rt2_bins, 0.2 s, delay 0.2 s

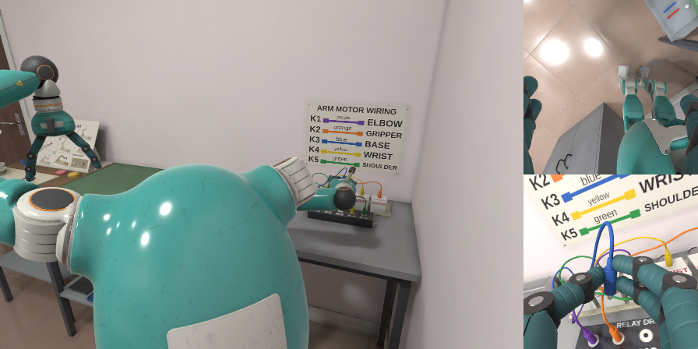R 333 -632 997, 79 -60 -14, -61 -73 -30, 5, tips 0 -12 145, 12 9 146, -12 10 147. L 366 244 1179, 0 0 -100, 0 -100 0, 126, tips 0 75 145, 12 -74 147, -12 -74 147. Base. Camera -541 104 1453, 85 -39 -36, -42 -91 -1

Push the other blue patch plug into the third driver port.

0 126 128 101 103 137 118 255 128 128 128 128 128 128 128 128 128 128 128 128 128 128 128 0 128 128 128 128 128 128 128 128 128 128 128 128
